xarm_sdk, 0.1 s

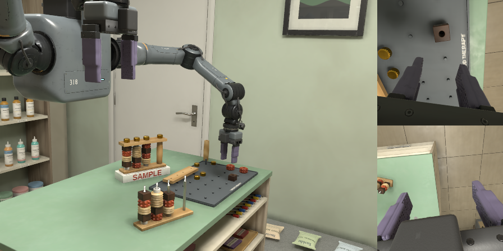R 511 -428 515, 0 0 -100, 0 -100 0, 94. L 452 461 115, -1 -1 -100, 91 -41 0, 51. Base. Camera 926 -977 563, -41 89 -20, 90 43 4
right.set_servo_cartesian([510.7, -428.2, 515.3, 180.0, 0.0, 0.0])
right.set_gripper_position(850)
left.set_servo_cartesian([452.3, 461.2, 115.2, -179.9, 0.4, 65.5])
left.set_gripper_position(461)
base.move(0.0, 0.0, 0.0)

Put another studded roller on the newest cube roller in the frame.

right.set_servo_cartesian([510.6, -428.2, 515.0, 180.0, 0.0, 0.0])
left.set_servo_cartesian([460.3, 514.3, 106.2, -179.9, 0.2, 65.6])
base.move(-0.1, -0.2, 0.0)
